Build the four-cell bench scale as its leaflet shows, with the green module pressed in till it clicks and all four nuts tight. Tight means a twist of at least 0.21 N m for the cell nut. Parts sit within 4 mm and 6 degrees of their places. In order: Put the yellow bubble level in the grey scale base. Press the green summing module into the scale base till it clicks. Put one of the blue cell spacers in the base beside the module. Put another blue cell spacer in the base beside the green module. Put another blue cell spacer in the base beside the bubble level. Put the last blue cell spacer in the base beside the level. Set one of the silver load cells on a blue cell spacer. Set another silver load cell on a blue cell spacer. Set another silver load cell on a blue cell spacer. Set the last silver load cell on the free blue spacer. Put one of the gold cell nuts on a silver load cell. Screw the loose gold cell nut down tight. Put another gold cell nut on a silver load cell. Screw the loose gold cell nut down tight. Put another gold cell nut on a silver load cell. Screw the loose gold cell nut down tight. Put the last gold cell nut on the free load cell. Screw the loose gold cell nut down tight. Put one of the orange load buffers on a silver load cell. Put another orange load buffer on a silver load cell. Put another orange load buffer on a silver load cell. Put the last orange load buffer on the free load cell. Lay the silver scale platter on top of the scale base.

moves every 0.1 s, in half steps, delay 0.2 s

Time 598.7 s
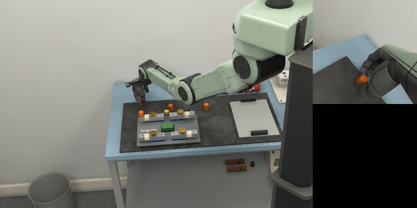C535 R455793680500600500465500594031t519531649i531581650m508582650r487548580e515718583

Rt500503500i500495500m500496500
Rt500505500i500494500m500495500
Ri500494500m500495500
Rt500504500i500493500m500494500
Rt500503500i500494500m500494500
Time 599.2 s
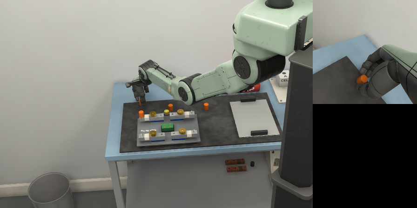C535 R455793680500600500465500594025t520534649i531577650m508578650r487548580e515718583

Rt500504500i500493499m500494499
Rt500499500m500499499
R500500500499500502500t501508498i499495498m500496498r500500499
Rt502517495i498493497m499493497r500500496
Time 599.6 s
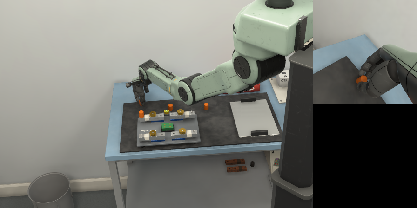C535 R455793680500600500465500594015t520537649i531570651m508572650r487548580e515718583

Rt502521494i498492497m499492497
Rt501516496i499493498m499494498r500500496
Ri499492497m500493497r500500497
Rt501514495i499491497r500500497
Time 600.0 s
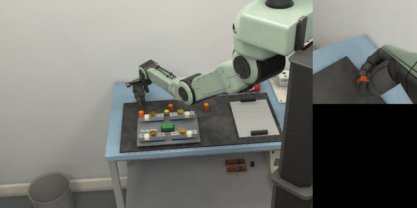C535 R455793680499600500465500594013t520538648i530569650m508571649r487548576e516718583

Rt501515495m500492497r500501497
hold
Rt501516495r500501497
R501494494m500491496r500501497
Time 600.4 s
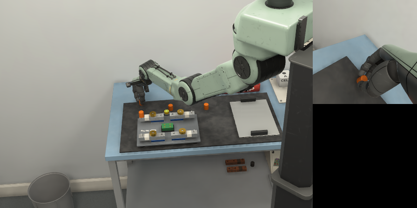C535 R455793680499600500465500594012t520539648i531569650m508571650r487549572e516718583

R500484482t501517495i498491497r500501497
R501470470r500501498
R502458459t501519494i498490497r500502499
R503454453t502521493i497489496m499489495r500501499
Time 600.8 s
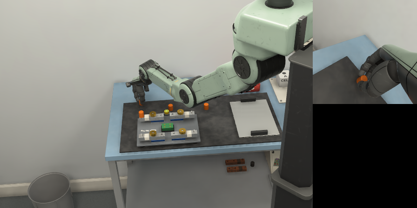C535 R455792678499600500465500594012t520539648i531569650m508571650r486550569e516721581

R504454451
R503450442
R504446431
R506446423
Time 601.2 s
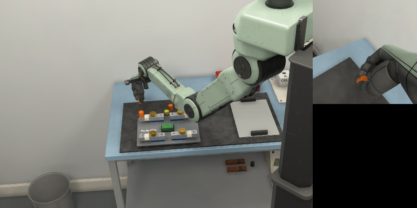C535 R455783670499600501465499594011t520539648i531568650m508571650r486552567e520730571

R505456410
R505470396
R505486392
R505498392
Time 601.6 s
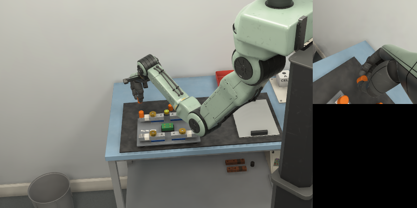C535 R456771651499600501465499594011t520539648i531568650m508571650r486552567e523739560

R506502390
R507502393
R505504401
R505508411
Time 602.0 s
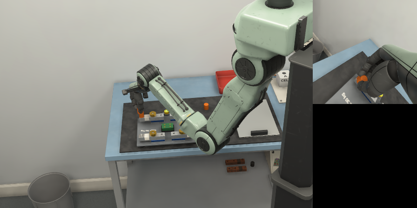C535 R458769627499600501465499594011t520539648i531568650m508571650r486552567e529747545

R502524435
R500540458
R501540480498502499500
R501528494
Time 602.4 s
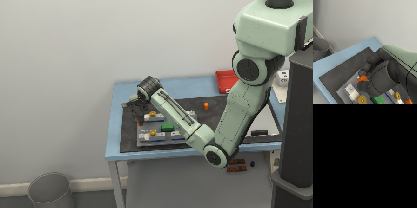C535 R459771608499600501465499594011t520539648i531568650m508571650r486552567e536751534

R501516498498500499500
hold
hold
hold
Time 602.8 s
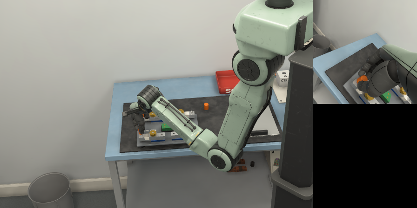C535 R459777605500600500466500594011t520539648i531568650m508571650r486552567e538752531

R499500502502500501500
R499502502
R500508500502498501500
R500514500
R500516500
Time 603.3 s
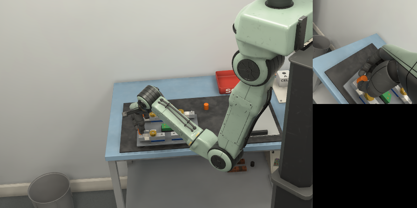C535 R459778606499600501466499594011t520539648i531568650m508571650r486552567e538752531

R500512500
R500506500
R500502500
hold
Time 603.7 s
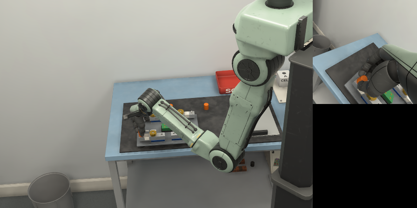C535 R459781606499600501465499594011t520539648i531568650m508571650r486552567e539752530

hold
Rt501516495i498492497m500493497
Rt500506499i499497499m500497499
Rt500499500i500501500m500501500
hold
Ri500501500m500501500
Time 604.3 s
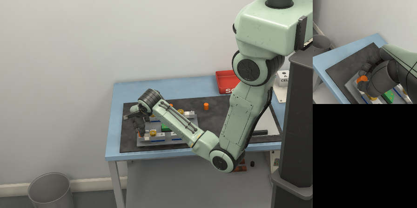C535 R459781606499600501465499594013t520538649i531569650m508572650r486552567e540752530

Rt500499500i500501500m500501500
Rt500497500i500503500m500503500
Rt500493500i500509500m500507500r500499503
Rt500492500i500511500m500508500r500499506
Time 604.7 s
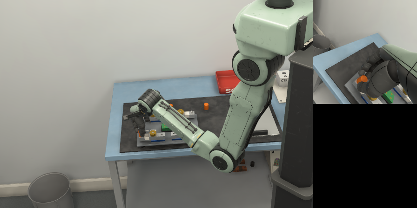C535 R459781606499600501465499594017t519536649i531571650m508574650r486552567e540752530

Rt500496500i500507500m500505500r500499506
Rt501500500r500499507
Rt500502500r500499506
Rr500498505
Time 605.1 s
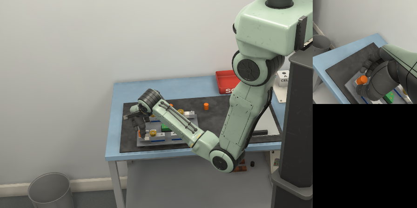C535 R459781606499600501465499594032t519529648i531581650m508581650r487550573e540752530

Rr500499503
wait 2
R500498500
R500490500
R499478502
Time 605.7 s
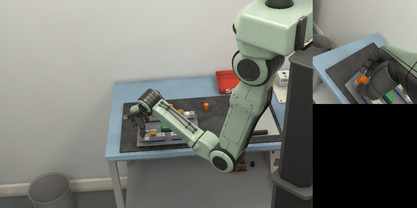C535 R459781606499600501465499594031t519531649i531581650m508581650r487549580e540752530

R506464512
R513456524
R523466544501498498500
R532484564501496498500
